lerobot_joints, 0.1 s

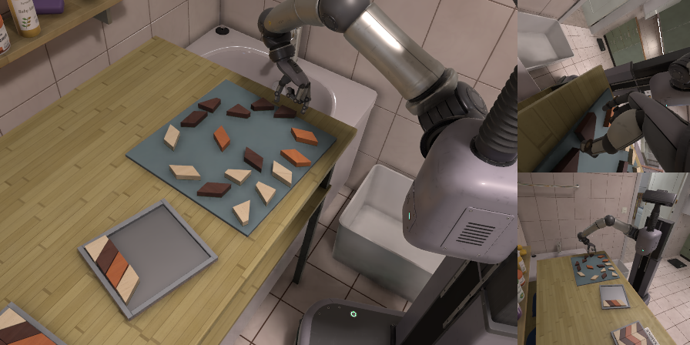R joints 123 16 -38 80 -156 90 -38, 375 -369 843, 11 29 -95, -93 36 0, 42, tips 13 2 104, 13 76 105, 6 36 62, -9 34 55. Torso joints 687. Base. Camera 350 564 1618, 6 -66 -75, -98 -18 8
{"j1.pos": 123.0, "j2.pos": 15.6, "j3.pos": -38.3, "j4.pos": 79.9, "j5.pos": -156.5, "j6.pos": 89.6, "j7.pos": -38.3, "grip.pos": 52, "thumb_x.pos": 13.1, "thumb_y.pos": 2.0, "thumb_z.pos": 104.3, "index_x.pos": 12.7, "index_y.pos": 76.0, "index_z.pos": 105.3, "middle_x.pos": 5.6, "middle_y.pos": 36.3, "middle_z.pos": 62.4, "ring_x.pos": -8.7, "ring_y.pos": 33.8, "ring_z.pos": 55.3, "t1.pos": 687.1, "forward.pos": 0.0, "left.pos": 0.0, "turn_left.pos": 0.0}

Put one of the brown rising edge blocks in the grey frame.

{"j1.pos": 122.7, "j2.pos": 15.8, "j3.pos": -38.2, "j4.pos": 79.5, "j5.pos": -156.4, "j6.pos": 89.7, "j7.pos": -38.2, "grip.pos": 52, "thumb_x.pos": 13.2, "thumb_y.pos": 1.8, "thumb_z.pos": 103.9, "index_x.pos": 12.8, "index_y.pos": 76.1, "index_z.pos": 105.0, "middle_x.pos": 5.7, "middle_y.pos": 36.3, "middle_z.pos": 62.5, "ring_x.pos": -8.7, "ring_y.pos": 33.8, "ring_z.pos": 55.3, "t1.pos": 687.1, "forward.pos": 0.0, "left.pos": 0.0, "turn_left.pos": 0.0}
